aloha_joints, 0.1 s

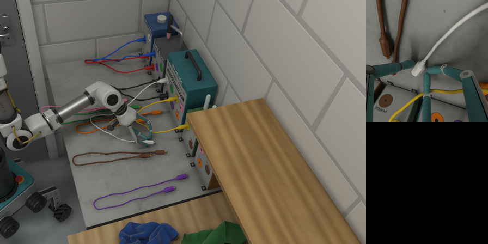R joints -3 6 18 103 -14 -75 -52, 446 -549 14, 33 -46 -82, 81 59 0, 21, tips 0 -35 199, 7 4 200, -7 3 200. Torso joints 481. Base. Camera -438 -1157 1372, 59 30 -75, 58 -81 13
[-0.050, 0.110, 0.311, 1.803, -0.246, -1.304, -0.900, 0.12, 0.000, -0.035, 0.199, 0.007, 0.004, 0.200, -0.007, 0.003, 0.200, 0.481, 0.000, 0.000, 0.000]

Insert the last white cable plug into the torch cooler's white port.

[-0.050, 0.112, 0.317, 1.802, -0.241, -1.314, -0.900, 0.00, 0.000, -0.030, 0.199, 0.003, 0.001, 0.200, -0.002, 0.002, 0.200, 0.481, 0.000, 0.000, 0.000]
